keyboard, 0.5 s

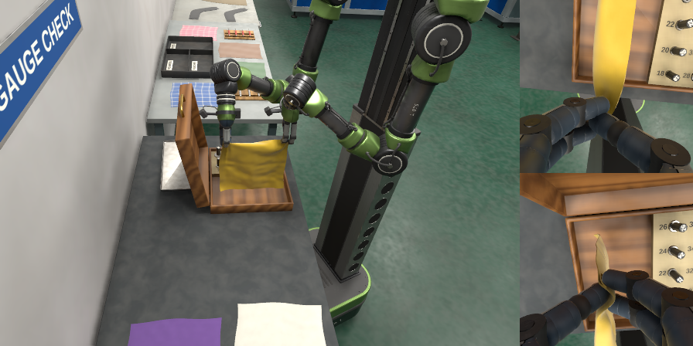R -61 750 992, 0 100 0, -12 0 99, 0, tips 0 -6 143, 12 5 145, -12 7 145. L 143 730 1012, 0 100 1, -12 -1 99, 0, tips 0 -5 141, 12 -6 145, -12 -14 144. Base. Camera 1015, 5 66 75, 100 -7 0

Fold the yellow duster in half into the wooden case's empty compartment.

R> a8 f3 w46 L> a7 f3 w40
